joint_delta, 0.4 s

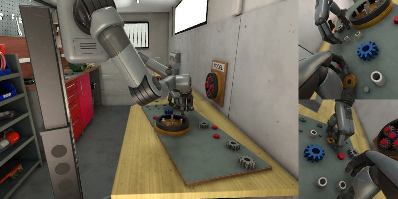R joints 20 24 -46 91 26 -51 9, 553 -38 908, 0 0 -100, 77 64 0, 53, tips 17 12 124, 27 82 125, 6 82 125, -13 40 66. L joints 53 40 -79 66 112 -39 -66, 583 123 870, 1 0 -100, -18 98 0, 14, tips 17 -25 108, 26 -66 109, 6 -45 65, -13 -42 57. Torso joints 843. Base. Camera -20 -846 1278, 38 88 -29, 92 -40 -2

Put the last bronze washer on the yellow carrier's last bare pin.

R470559540607518445513501t500500500i500500500r500500499 L550564438659432561665486t501497499i500505498m500500499r500500499
